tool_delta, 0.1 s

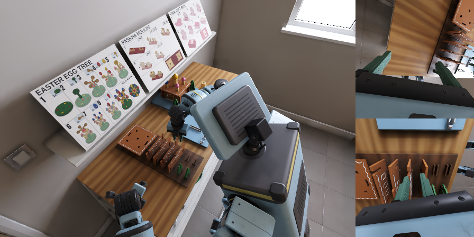R -12 882 649, 0 100 -1, 95 0 -30, 26. L -184 819 293, -6 91 40, 44 -33 83, 110. Base. Camera 1858, -1 74 68, 100 1 0

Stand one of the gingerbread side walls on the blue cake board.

R455476506500500519500 L500500500500500500500 B500500500
